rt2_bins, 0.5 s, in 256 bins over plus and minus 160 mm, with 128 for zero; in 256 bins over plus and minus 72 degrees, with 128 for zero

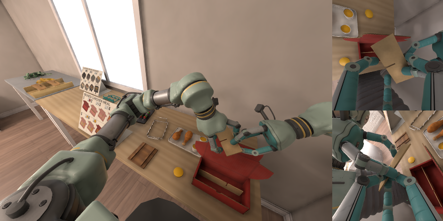R 445 -33 342, -35 77 -53, 26 -46 -85, 0, tips 0 -10 146, 6 5 146, -6 4 146. L 448 11 329, 27 -46 -85, 43 -73 53, 61, tips 0 53 147, 27 -16 147, -27 -16 147. Base. Head 30 35. Camera 104 44 664, 71 41 -58, 50 -87 0

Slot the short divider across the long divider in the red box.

0 127 127 126 126 127 128 255 128 128 128 128 128 128 128 128 128 121 145 156 128 128 128 140 128 128 128 129 127 128 128 128 128 128 128 128 128 128
